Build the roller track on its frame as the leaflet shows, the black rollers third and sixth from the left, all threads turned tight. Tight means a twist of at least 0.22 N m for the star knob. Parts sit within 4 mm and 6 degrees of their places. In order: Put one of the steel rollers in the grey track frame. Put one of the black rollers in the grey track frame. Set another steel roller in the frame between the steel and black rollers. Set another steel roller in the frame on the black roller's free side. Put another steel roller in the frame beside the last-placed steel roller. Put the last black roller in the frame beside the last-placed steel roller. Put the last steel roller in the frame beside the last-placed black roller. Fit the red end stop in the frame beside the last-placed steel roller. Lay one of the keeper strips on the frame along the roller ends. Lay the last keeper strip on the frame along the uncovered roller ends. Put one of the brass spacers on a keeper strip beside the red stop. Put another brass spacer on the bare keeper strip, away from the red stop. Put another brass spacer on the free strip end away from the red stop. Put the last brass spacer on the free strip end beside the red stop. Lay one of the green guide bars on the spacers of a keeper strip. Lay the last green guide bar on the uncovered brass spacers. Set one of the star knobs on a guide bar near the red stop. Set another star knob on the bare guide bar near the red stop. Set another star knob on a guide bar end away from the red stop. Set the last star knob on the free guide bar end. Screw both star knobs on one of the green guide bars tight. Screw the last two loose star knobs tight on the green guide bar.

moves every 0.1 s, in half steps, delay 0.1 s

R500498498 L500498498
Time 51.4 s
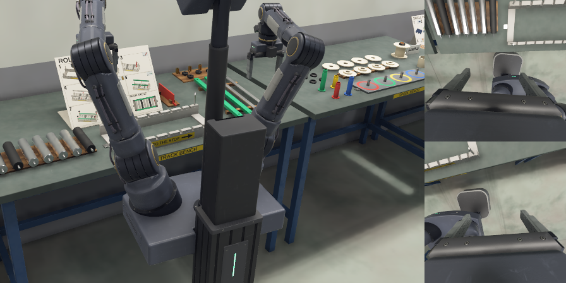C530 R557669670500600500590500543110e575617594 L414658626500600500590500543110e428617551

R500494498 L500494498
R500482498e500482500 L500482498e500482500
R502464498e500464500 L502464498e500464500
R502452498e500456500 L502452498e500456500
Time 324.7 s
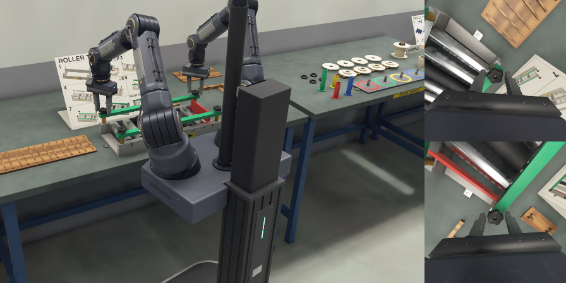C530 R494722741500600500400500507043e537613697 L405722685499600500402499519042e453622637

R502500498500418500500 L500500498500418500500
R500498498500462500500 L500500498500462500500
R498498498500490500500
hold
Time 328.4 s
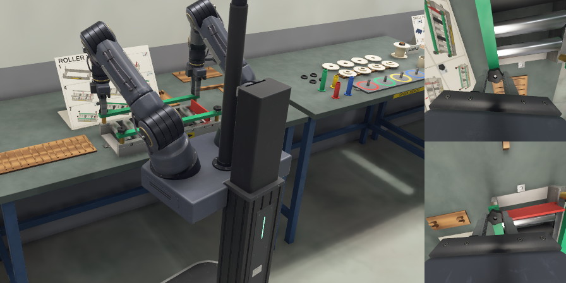C530 R495722741499600500524500403033e495619676 L405722685500600500512500401032e417627616

R500498498500608500500 L500500496500608500500
R500500498500606500500 L500500496500608500500
R500498498500582500510e466530489 L500500496500582500510
R500498498500540500500 L500500496500540500500
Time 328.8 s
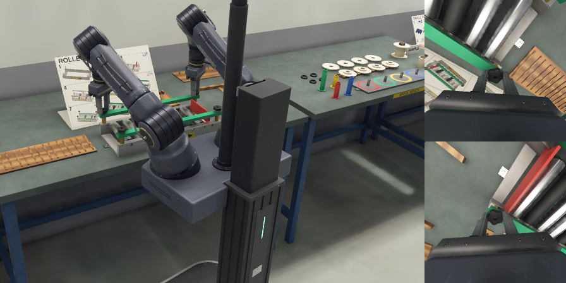C530 R495722741500600500448500414033e487625673 L405722685500600500438500422032e413630614

hold
R500498498500500500500
hold
hold
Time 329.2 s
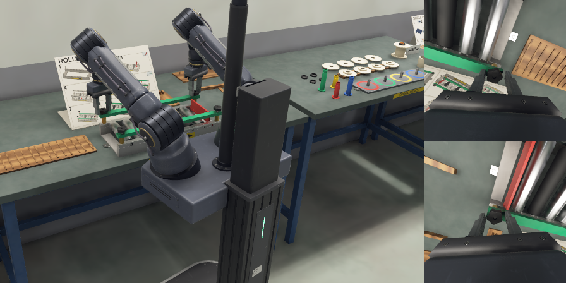C530 R494722741500600500441500420043e487625673 L405723684500600500431500428042e413630614

R504500498500476500500 L502498500500476500500
R504500498500434500500 L502498500500432500500
R502500498500402500500 L502496500500402500500
R502498498500394500500 L502496498500394500500
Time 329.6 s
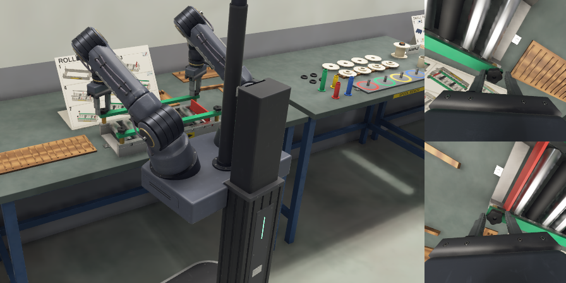C530 R494722741500600500460500408043e489623674 L405723685500600500450500414042e414629615

R502498498500394500500 L502498498500394500500
R502498498500394500500e534480517 L502500498500394500500
R502498498500396500500 L502500500500396500500
R500498498500392500500 L502498498498392500500
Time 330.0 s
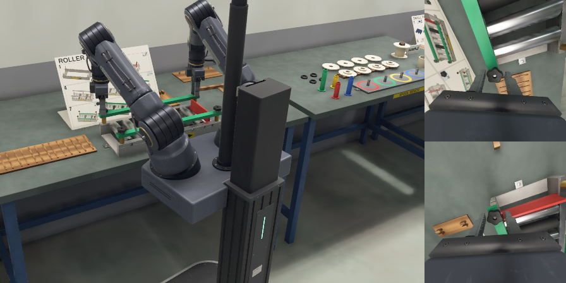C530 R495722741500600500548500412043e500616679 L405722685500600500536500407042e420625618

R502498498500392500500 L502498498498392500500
R502498500500394500500 L502498498500394502500
R500498498500394500500 L500498498500394502500
R500498498500394500500e533492519 L502498498500394500500
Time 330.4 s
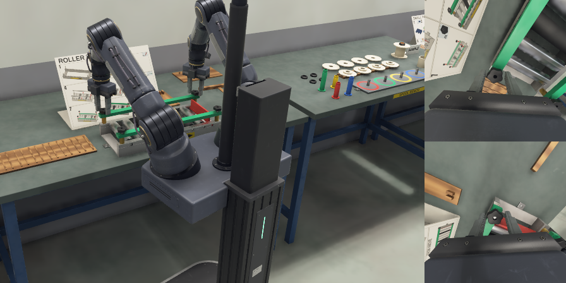C530 R495722741500600500597500474043e509613683 L405722685500600499593500462042e426623621

R502498498500394500500 L502498498500392500500
R500498498500396500500 L500500498500396500500
R500498498500396500500 L500500498500396500500
R502498498500394500500 L500498498500394500500
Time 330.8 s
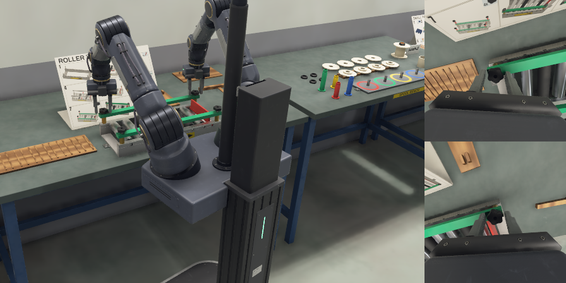C530 R494722741500600500586500552043e517611687 L405722685500600500591500541042e431621624

R502500498500394500500e527500519 L502498498500394500500
R500500498500394500500 L502498498500394500500
R500498498500396500500 L500498498500396502500
R502496498500392500500 L500498498500392502500
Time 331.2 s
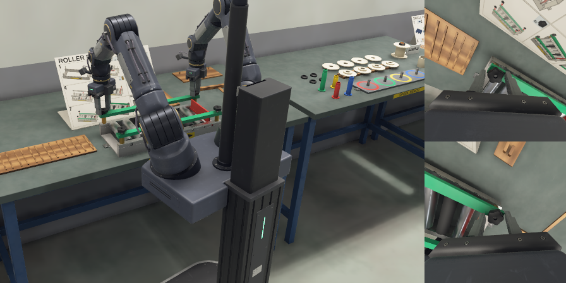C530 R494723741500600500522500598043e524611691 L405722685501600500533500594042e438620628

R502498498500394500500 L502500498500394500500
R500498498500396500500 L502500498500396500500
R500498498500394500500e522508515 L500498498500394500500
R500498498500394500500 L500498498502394500500
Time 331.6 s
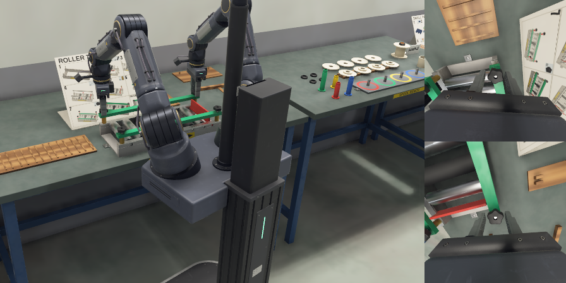C530 R495722741500600500444500583043e531612694 L405722685500600500455500589042e445620632

R500498498500396500500 L500498498500396502500
R500498498500394502500 L500498498500394502500
R500500498500396502500 L500500498500396500500e535514527
R500500496500394500500 L500500496500394500500
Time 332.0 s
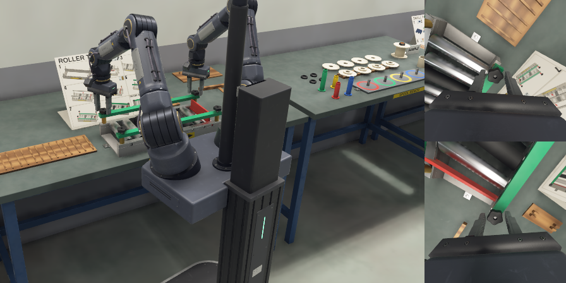C530 R495722741500600500404500527043e535613697 L405722685500600500408500539042e450622636

R500498496500420500500 L500498498500420500500
R500498498500460500500 L500498498500462500500
R500498498 L500498496500490500500
hold
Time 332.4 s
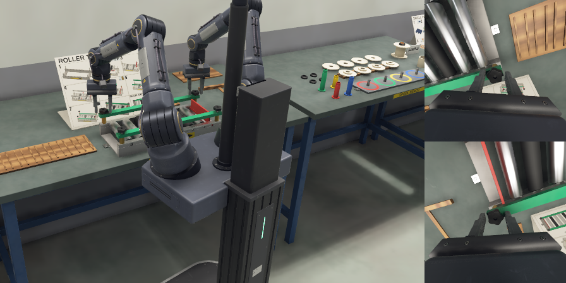C530 R495722741500600500405500470043e539614699 L405722685500600500402500482042e455624640

hold
R500498498500502500486 L500498498500502500486
hold
hold
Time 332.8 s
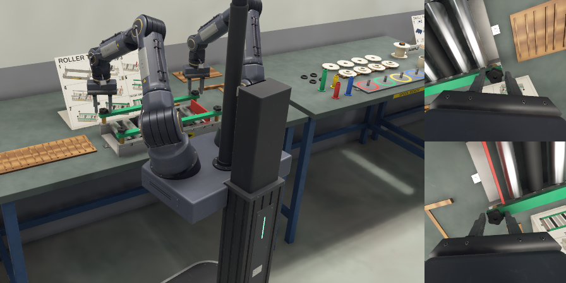C530 R495722742500600500405500470043e539614699 L405722685500600499402500482041e455624639

R500498496
hold
hold
R500498496500524500495 L500500498502524500495
R500498496500566500500 L500500498502566500500
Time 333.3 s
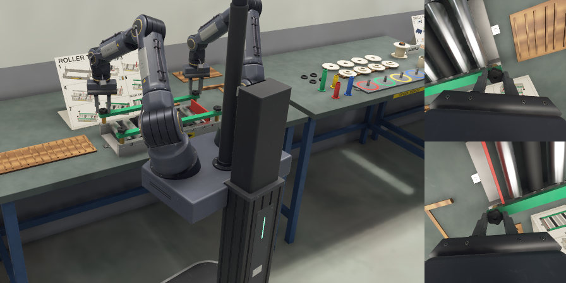C530 R495722741500600500404500473033e539614699 L405722685500600499401500485033e455623639

R500498496500594500500e472492485 L500500498500594500500
R500498496500604500500 L500500498500604500500
R500498496500608500500 L500500498502608500500
R500498496500606498500 L500500498502606498500
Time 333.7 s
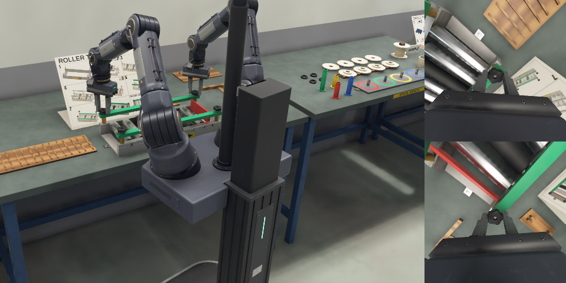C530 R495722741499600500409500541033e533612696 L405722685500600500415500552032e448621635

R500498496500608498500 L500500498500608498500
R500498496500608500500 L502500496500606500500
R500498496500606500500 L502500496500604498500
R500498496500604500500e462500485 L502500496500604498500
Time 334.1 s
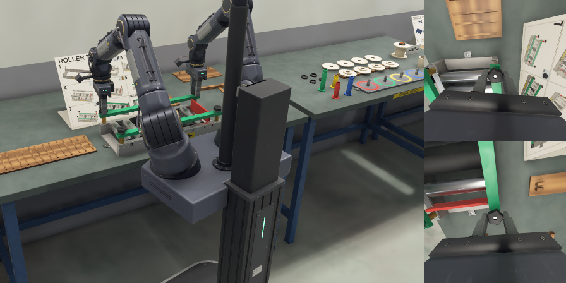C530 R495722741500600500459500591033e529611693 L405722685500600500470500595032e443620631

R500498498498606500500 L502500496500608498500
R500498498498604500500 L502500496500606498500
R500498498500606500500 L502500496500606500500
R500498498500606500500 L502500496500604500500
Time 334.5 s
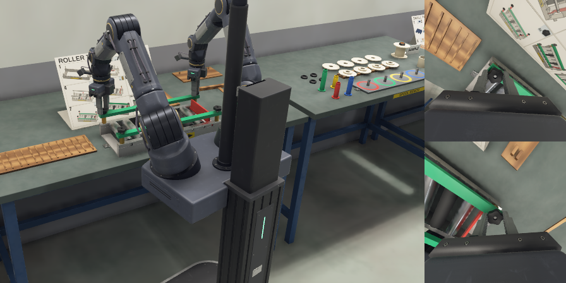C530 R495723741500600500546500589033e520611689 L405722685500600500557500582032e434620626

R500498498498604500500 L502500496498604498500
R500498498498606500500e456510483 L502500496498606498500
R500498498500606500500 L500500496500606500500
R500498498500604498500 L500500496500604500500
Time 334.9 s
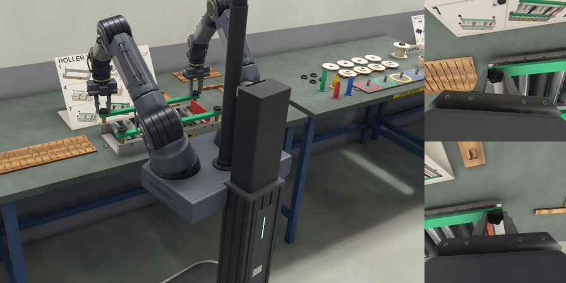C530 R495723741500600500596500528033e512612685 L405722685500600500599500516032e428622622

R500498498500606498500 L500500496500606500500
R502498498500606498500 L500500496500606500500
R502498498500608500500 L500500496500608500500
R502498498500606498500 L500500496498608500500
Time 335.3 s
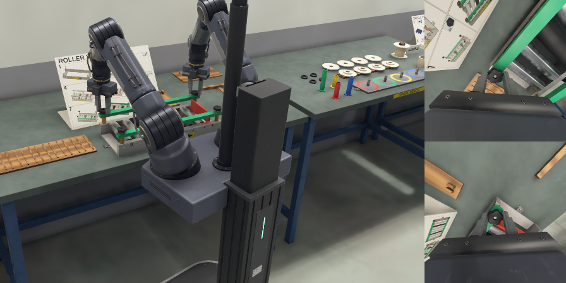C530 R494723741499600500587500450033e504615681 L405722685500600500580500440032e422624619

R502498498500604498500e450524483 L500500496498604500500
R502498498500606498500 L500500496500606500500
R502498498500606498500 L500500496500606500500
R502498498500604500500 L500500496500604500500
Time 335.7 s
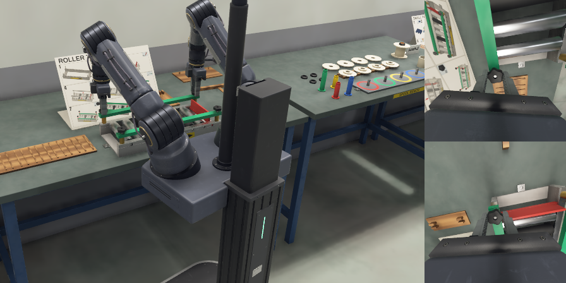C530 R494723741500600500524500403033e495619677 L405722685499600500512500401032e417627616

R502498498500606500500 L500500496498606500500
R502498498500608500500e458536485 L500500496498608500500
R502498498498580500510 L500500496500580500510
R502498498498536500500 L500500496500536500500
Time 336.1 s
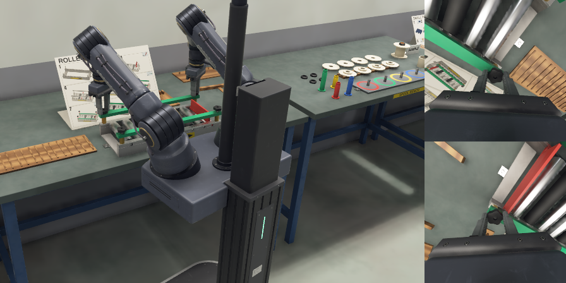C530 R494723741499600500448500414033e488625674 L405723685499600500438500421032e413630614

R502498498500510498500 L500500496498510500500
L500500498
hold
hold
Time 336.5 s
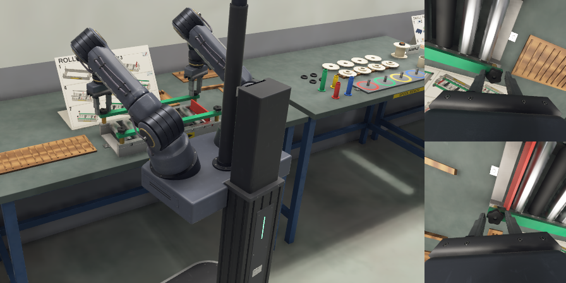C530 R494723741500600500440500420043e487626673 L405723684500600499431499428042e413630614

R502500498500478500500 L502498498500476500500
R502500496500440502500 L502498498500432500500
R502498498500416502500 L502498500502404500500
R502498498500406500500 L502498500502394502500
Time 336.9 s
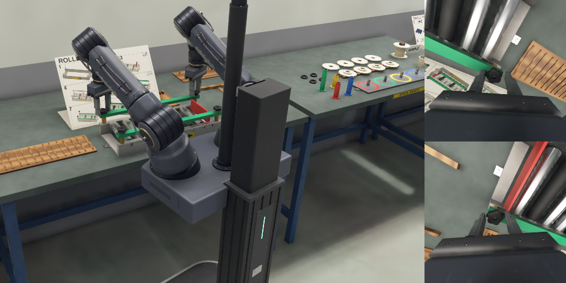C530 R494723741499600500467499406043e491622675 L405723685500600499459499409042e415629615

R500498498500406500500e526482515 L502498498500394502500
R500498498500404500500 L502498498500394500500
R502500500500408500500 L500498498500396500500
R502500500500406500500 L500498498500394500500
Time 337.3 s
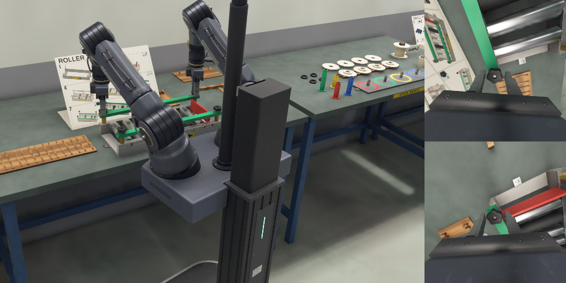C530 R494723741500600499537499407043e498617678 L405723685500600500537500407042e420625618

R502498498500406500500 L502498500500394500500
R500498498500408500500 L502498498500396500500
R500498498500406502500 L502498498500392500500
R502498498500406502500e532492515 L502498498500394500500
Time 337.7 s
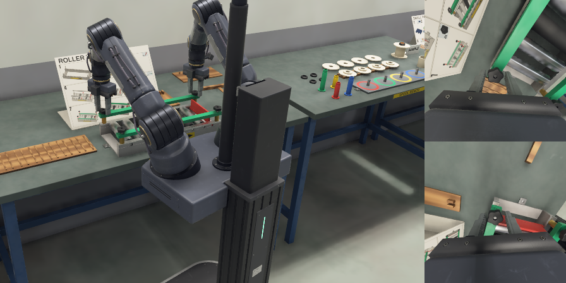C530 R494723741500600500589500454043e506614682 L405723685500600499593500462042e425623621

R502498498500406500500 L502500498500394500500
R500498498500408500500 L500498498500396500500
R500498498500408500500 L500498498500396500500
R502498498500406500500 L502498498500394500500
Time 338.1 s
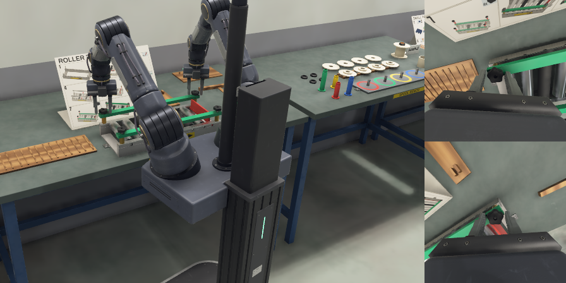C530 R494723741500600499599500515043e512612685 L405723685501600500595500532042e430622623

R502498498500404500500 L502500498500394500500
R500498498500404500500 L500500498500392500500
R500498498500406500500 L500498498500394500500
R500498498500406502500 L500498498500394502500
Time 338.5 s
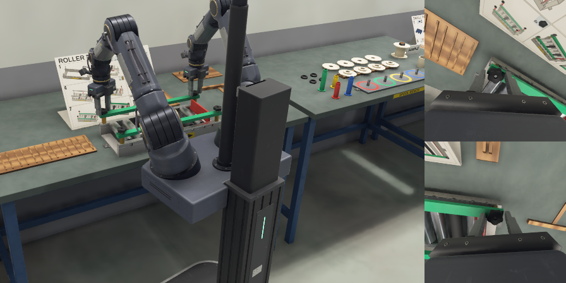C530 R494723741500600500557500582043e521611689 L405723685501600500534500594042e437620628

R502498496500406502500e522500515 L502498498500392502500
R502498498500406500500 L502498498500394500500
R500500498502404500500 L500498498500394500500
R500500498502406500500 L500500498500394500500
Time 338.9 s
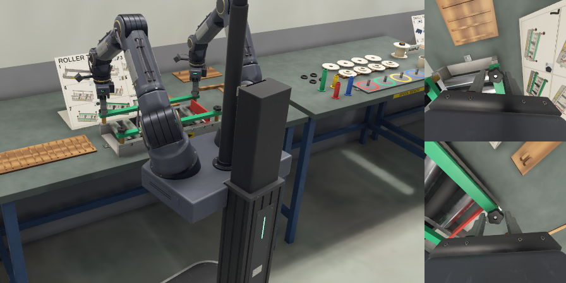C530 R495723741500600500498500600043e525611692 L405723685500600500464500593042e443620631

R500498498500408500500 L500500498500396500500
R500498498500408500500 L500498498500396500500
R500498498500406500500 L500498498500394502500
R502498496500406500500 L500498498500394502500
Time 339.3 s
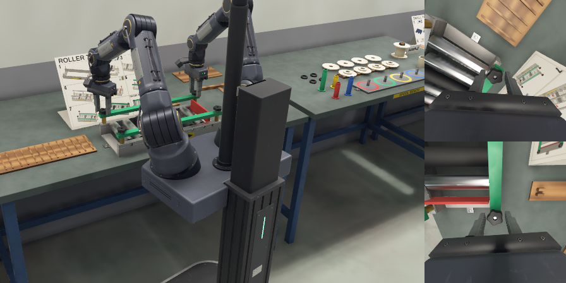C530 R494723741500600500426500567043e532612696 L405723685500600500404500529042e451622637

R500498498500428500500 L502500496500418500500
R500498498500466500500 L500498498502460500500
hold
hold
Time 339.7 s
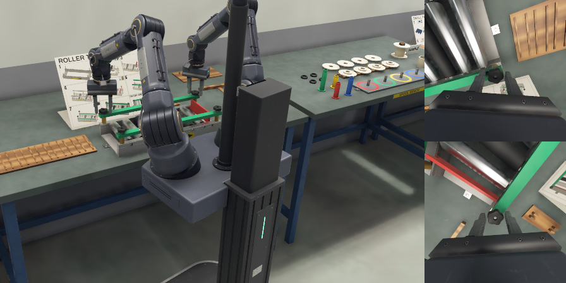C530 R495723741500600500405500532043e535613697 L405723685500600500402500481042e454623639

L500500496
R500498498500500502485 L500500496500500500485
hold
hold
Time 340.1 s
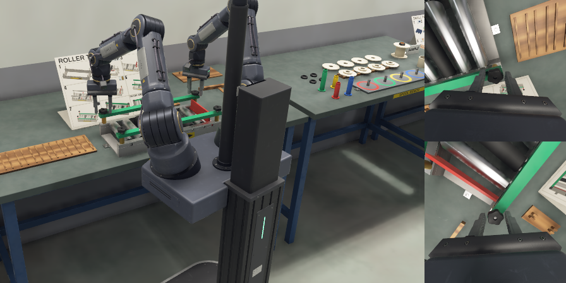C530 R495723741499600500405500532034e535613697 L405723685500600500402500482042e454623639

hold
hold
L500498498
R500498496500520498494 L500498498500526500500e498504502
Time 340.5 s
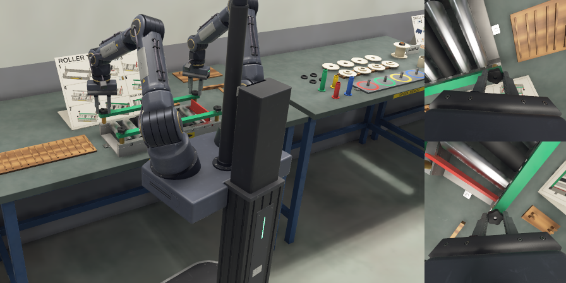C530 R495723741499600500405499532033e535613697 L405723685500600500402500482032e454623639

R500498496500558498500 L500498498500568500494
R500498496500584498500e470496487 L500498498500598500500
R500498496500592498500 L500498498500606500500
R500498496500590498500 L500498498500606500500
